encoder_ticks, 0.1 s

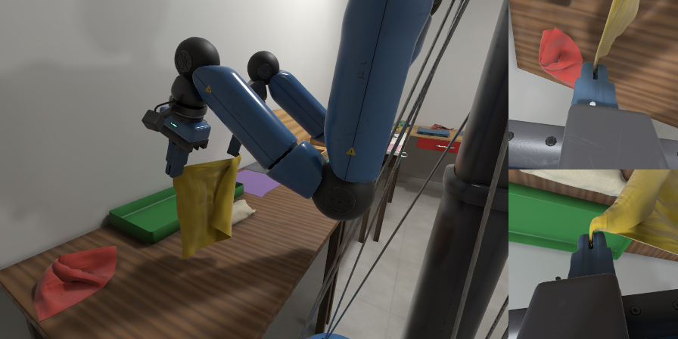R joints -46 11 118 -15 -113 -166, 420 62 273, 35 3 -94, -40 91 -12, 3. L joints 12 -5 137 5 -113 -99, 418 268 271, 34 -1 -94, -94 0 -34, 2. Torso joints 777. Base. Camera -2 626 456, 50 -80 -32, -84 -54 4
1524,2176,3386,1882,767,154,3,2185,1995,3603,2108,768,916,2,777,0,0,2048

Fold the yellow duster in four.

1521,2179,3377,1872,760,153,2,2187,1995,3603,2097,771,914,3,777,0,0,2048
